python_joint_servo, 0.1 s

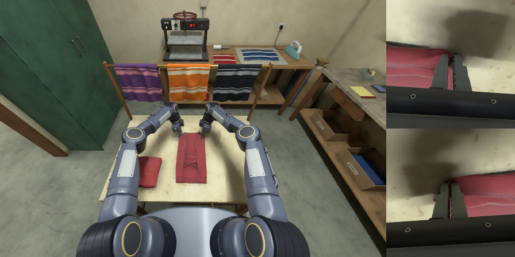R joints 6 92 45 29 -56 75 -69, 659 -65 817, -8 21 -97, -100 2 9, 2. L joints 9 93 53 29 -65 77 -72, 660 85 817, -8 -21 -97, 100 -1 -8, 7. Torso joints 590. Base. Head 0 50. Camera 51 0 1600, 64 0 -77, 0 -100 0
right.servo_j([0.097, 1.606, 0.786, 0.511, -0.982, 1.302, -1.210])
right.gripper.move(0.002)
left.servo_j([0.151, 1.621, 0.931, 0.513, -1.133, 1.346, -1.248])
left.gripper.move(0.007)
torso.move(0.590)
base.move(0.000, 0.000, 0.000)
head.move(0.000, 0.872)

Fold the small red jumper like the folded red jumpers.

right.servo_j([0.096, 1.609, 0.785, 0.507, -0.984, 1.302, -1.211])
right.gripper.move(0.001)
left.servo_j([0.153, 1.625, 0.929, 0.515, -1.134, 1.346, -1.248])
left.gripper.move(0.008)
head.move(0.002, 0.871)
